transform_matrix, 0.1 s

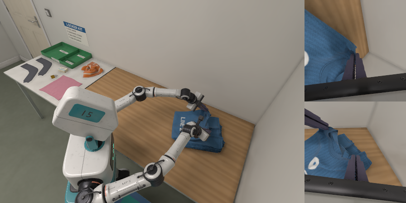R 753 108 191, 71 34 -61, 47 -88 5, 3. L 801 296 192, 71 4 -70, 60 48 64, 4. Base. Camera 286 -515 1129, 10 70 -70, 99 -13 2
right matrix: 0.523 0.472 0.710 0.753 0.327 -0.880 0.344 0.108 0.787 0.052 -0.615 0.191; gripper: 0.003
left matrix: -0.360 0.599 0.715 0.801 0.875 0.483 0.036 0.296 -0.324 0.638 -0.699 0.192; gripper: 0.004
base: 0.000 0.000 0.000

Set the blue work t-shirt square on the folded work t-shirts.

right matrix: 0.458 0.451 0.767 0.774 0.306 -0.889 0.340 0.102 0.835 0.078 -0.545 0.177; gripper: 0.001
left matrix: -0.331 0.541 0.773 0.824 0.877 0.478 0.041 0.291 -0.348 0.691 -0.633 0.177; gripper: 0.001
